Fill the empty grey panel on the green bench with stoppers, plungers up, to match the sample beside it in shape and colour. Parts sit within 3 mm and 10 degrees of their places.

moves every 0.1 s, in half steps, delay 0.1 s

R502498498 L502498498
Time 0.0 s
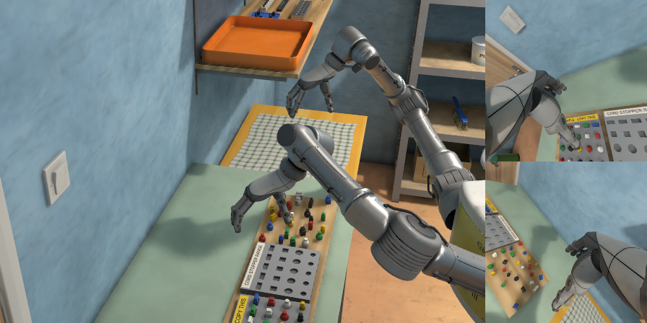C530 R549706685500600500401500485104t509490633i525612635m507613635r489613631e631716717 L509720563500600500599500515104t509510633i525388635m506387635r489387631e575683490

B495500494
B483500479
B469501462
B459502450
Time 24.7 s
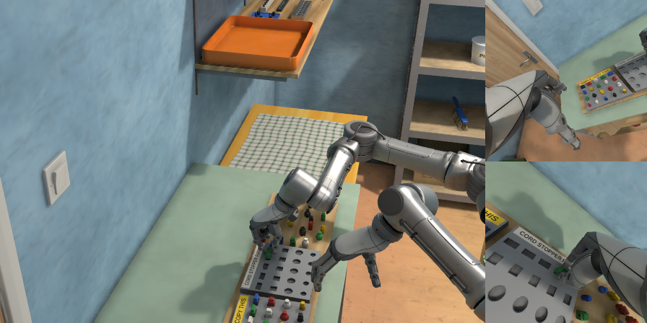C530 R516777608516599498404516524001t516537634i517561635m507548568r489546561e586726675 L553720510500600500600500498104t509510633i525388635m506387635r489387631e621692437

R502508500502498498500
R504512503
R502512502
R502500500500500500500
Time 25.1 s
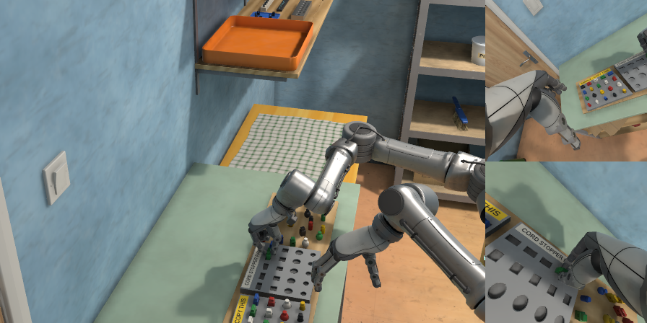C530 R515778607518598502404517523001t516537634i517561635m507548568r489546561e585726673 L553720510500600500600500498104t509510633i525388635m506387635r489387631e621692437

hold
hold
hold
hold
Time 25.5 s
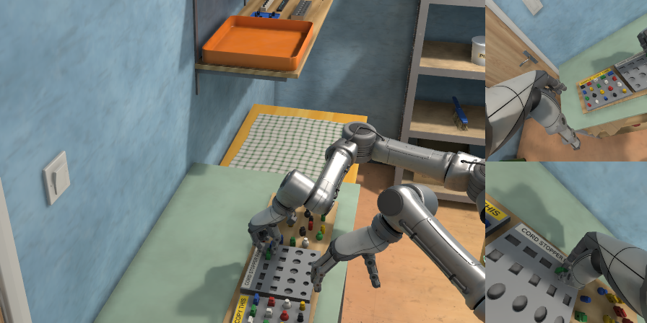C530 R515778607518598502404517523001t516537634i517561635m507548568r489546561e585726673 L553720510500600500600500498104t509510633i525388635m506387635r489387631e621692437

hold
R504500501
R504494501
R502490500
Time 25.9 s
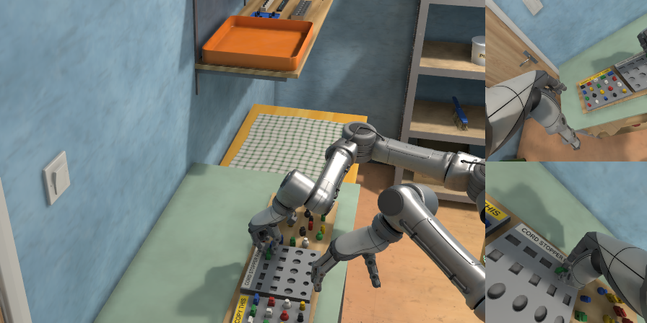C530 R516778607518598502404518523001t516537634i517561635m507548568r489546561e585725673 L553720510500600500600500498104t509510633i525388635m506387635r489387631e621692437

R502490500
hold
hold
hold
R504500501505502507500
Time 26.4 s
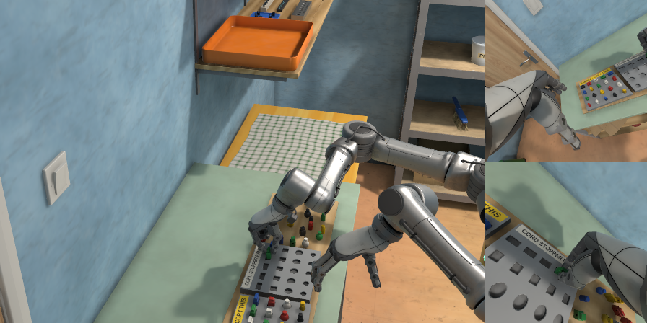C530 R516777607518598502404518523001t516537634i517561635m507548568r489546561e585725673 L553720510500600500600500498104t509510633i525388635m506387635r489387631e621692437

R506502499515506519500
R507504497519506521500
R504506499512504514500
R502510500
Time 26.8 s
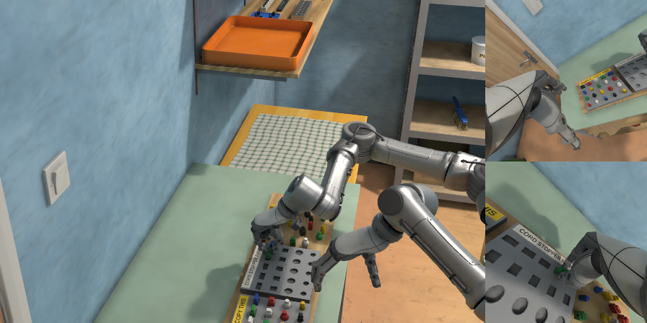C530 R516777607509599509404506527001t516537634i517561635m507548568r489546561e584725672 L553720510500600500600500498104t509510633i525388635m506387635r489387631e621692437

R502512502
R504508501
R502502500
hold
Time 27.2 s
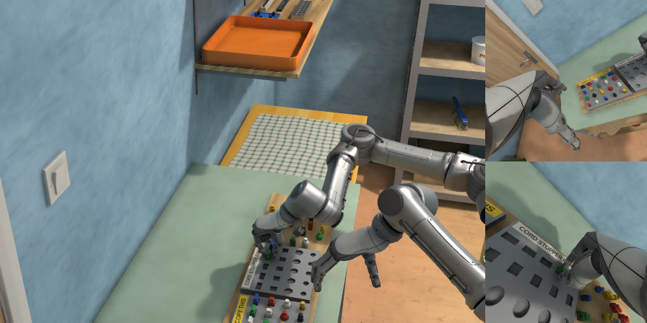C530 R516779607507599511404504527001t516537634i517561636m507548568r489546561e584727672 L553720510500600500600500498104t509510633i525388635m506387635r489387631e621692437

hold
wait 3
R502500500
hold
hold
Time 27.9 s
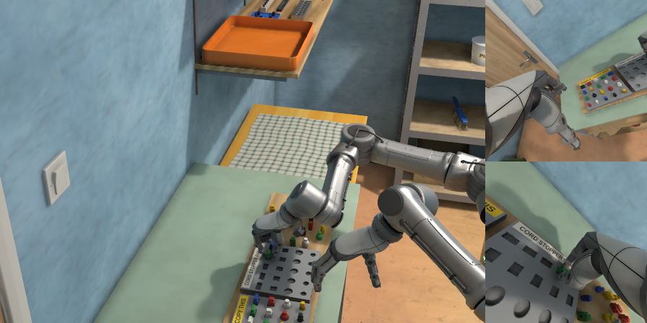C530 R516779607507599511404504527001t516537634i517561636m507548568r489546561e584727672 L553720510500600500600500498104t509510633i525388635m506387635r489387631e621692437

Rt501507498i501494498m500501500
R502502500t500502500i500499500m500501500
Rt500499500i500501500m500499500
Rm500499500
Rt500499500i500501500
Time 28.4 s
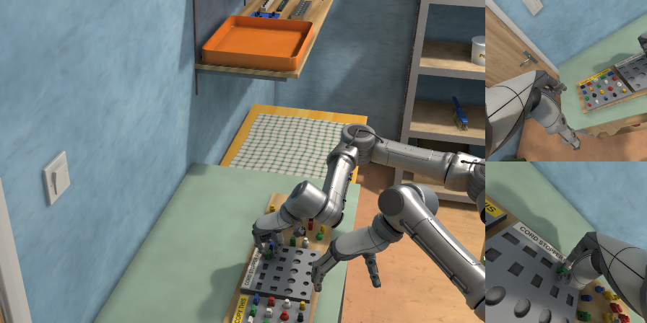C530 R516779607507599511404503527003t516536634i517562636m507548568r489546561e584727672 L553720510500600500600500498104t509510633i525388635m506387635r489387631e621692437

Rt500499500i500502500
R502500502t499497500i499505500
R502494502t499492500i499511500m500499504r500499504
R502472502i499514500r500499506
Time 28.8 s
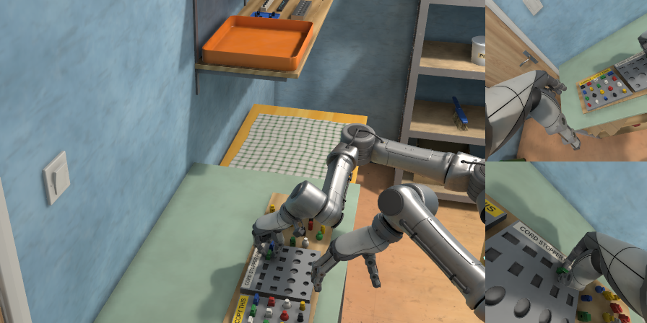C530 R516779607507599511404504527008t515532634i517566635m507547569r489546561e584727672 L553720510500600500600500498104t509510633i525388635m506387635r489387631e621692437

R504452503500498500500t499496500i499510500m500498506r500499506
R509450510498492500500i500502500m499500507r500499506
R513462520496482499500t500501500i500498500m499501507r500499505
R518482539494466501500m500500503e540488563
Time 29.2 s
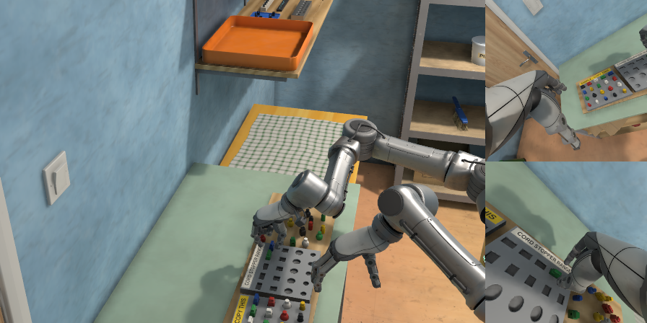C530 R517771608506599511403504523016t515528634i516575635m507546576r489544569e585723673 L553720510500600500600500498104t509510633i525388635m506387635r489387631e621692437

R524496553491452503500m500501502e557498584
R529504559489446502500m500501502
R531508560488446502500
R531516560488446502500
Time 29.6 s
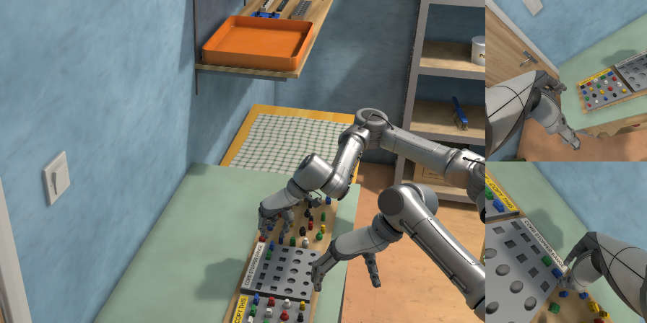C530 R522771620502600506401503485015t515529634i516573635m507547580r489544571e600723694 L553720510500600500600500498104t509510633i525388635m506387635r489387631e621692437

R527522557488448500500
R519520544492460501500
R512514526494476501500
R508508511
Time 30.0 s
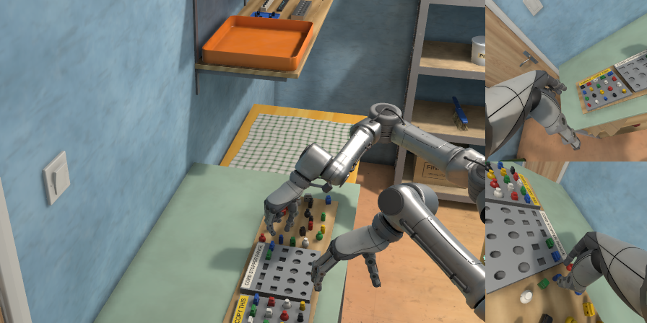C530 R526775629500600500410500457015t515529634i516573635m507547580r489544571e611724704 L553720510500600500600500498104t509510633i525388635m506387635r489387631e621692437

R503500505498496500500
R502498500
hold
hold
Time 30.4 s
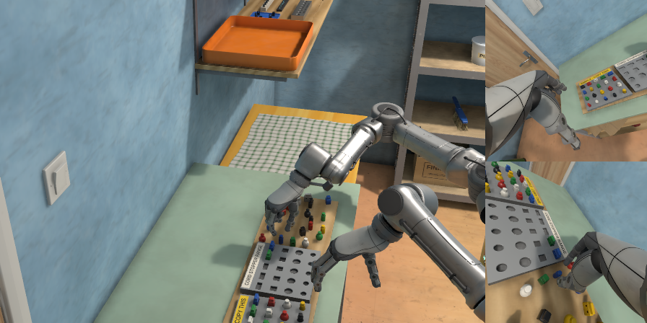C530 R526775629500600499411500455015t515529634i516573635m507547580r489544571e612724704 L553720510500600500600500498104t509510633i525388635m506387635r489387631e621692437

hold
R504522499t501504500i500497500
R505540497t501505500i500496500
R504534499t501505500i500496500
R502512498500500500500t501505500i500496500
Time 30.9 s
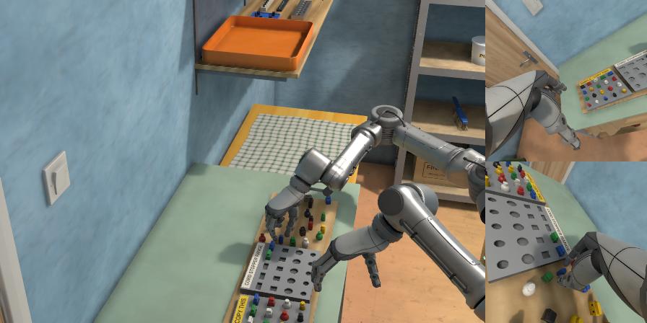C530 R526781629500600499410500455009t516533634i517570635m507547580r489544571e611728704 L553720510500600500600500498104t509510633i525388635m506387635r489387631e621692437

Rt501505500i500496500
Rt501504500i500495500
Rt501504500i501495500
R502496500t501504500i501495500
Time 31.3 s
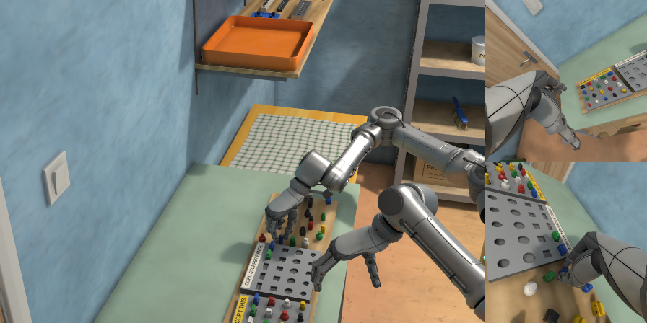C530 R526782629500600499410500456002t516538635i517565636m507547580r489544571e611728704 L553720510500600500600500498104t509510633i525388635m506387635r489387631e621692437

R502490500t500503499i500497499
R502480500t501507497i501494497m500500498r500500498
R502458500t501511496i501490496m500500496r500500497
R502442498t501511496r500500497
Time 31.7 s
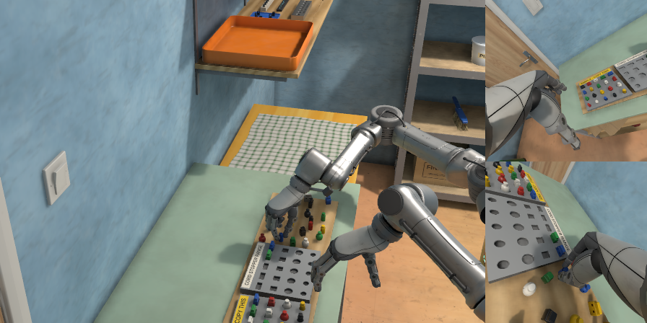C530 R526777629500600499410500456001t517539634i517564635m507548579r489544569e612726704 L553720510500600500600500498104t509510633i525388635m506387635r489387631e621692437

R508446487t501510497m500500497r500500497e493470491
R515462470t501510497m500500497r500500497
R526478439500502500500t501510497i502490497m500500497r500500497
R537490413t501510497m500500497r500501497
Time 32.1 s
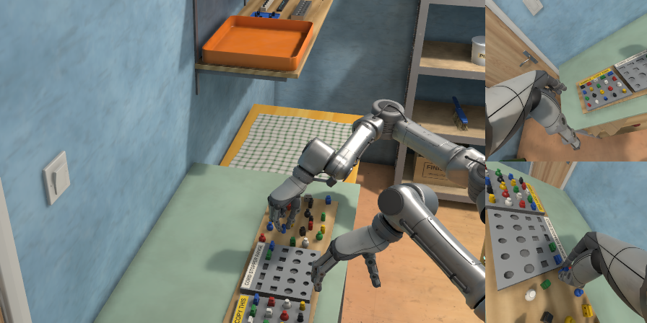C530 R528769625500600499410500456000t517539634i517564635m507548575r489544566e611721703 L553720510500600500600500498104t509510633i525388635m506387635r489387631e621692437

R545500398500502500500t501510497m500500497r500501497
R545502398
R545504398500502500500t501510497m500500497r500501497e446506447
R542506404
